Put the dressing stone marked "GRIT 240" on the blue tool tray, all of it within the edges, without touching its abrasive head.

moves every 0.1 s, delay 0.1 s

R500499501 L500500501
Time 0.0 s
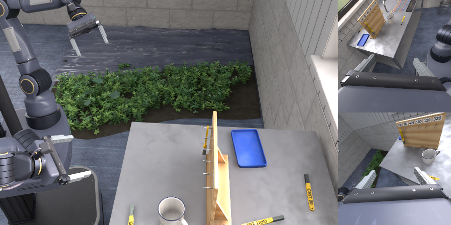C543 R432694411561552560550535420110e334694411 L421694547540561432409534477110e322675599

B502501496
B506503487
R500500501 L500500501 B511507474
B517510462
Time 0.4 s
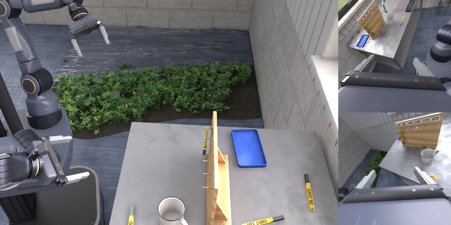C543 R430694410562552559548535419110e333694412 L423694546538561431408534479110e324675600

B523513450
B527515442
B531517433
B533518427
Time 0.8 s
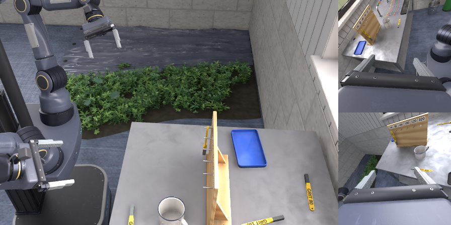C543 R422694404570552549535535413110e327694420 L435694540527561426406534494110e344675608

B535519423
B536519421
B536519422
B534518428
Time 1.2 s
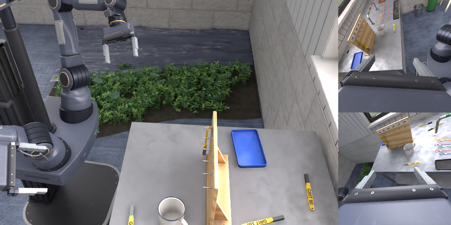C543 R409694398580552531514535407110e320694435 L452694528509561421407534515110e378675614

B532517431
B528515439
B523513449
B517510462
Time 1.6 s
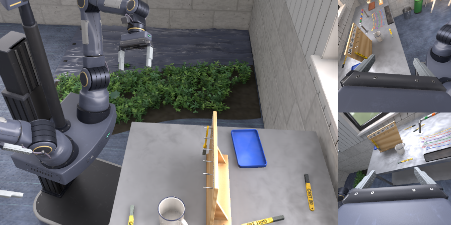C543 R397694396584552516496535406110e316694449 L465694514494561421412534533110e410675613

B511507474
B506503486
hold
hold
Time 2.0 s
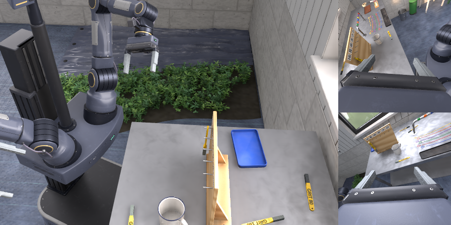C543 R393694395585552510490535407110e315694456 L468694509489561422414534538110e422675611

hold
hold
hold
hold
L504502496501500499490
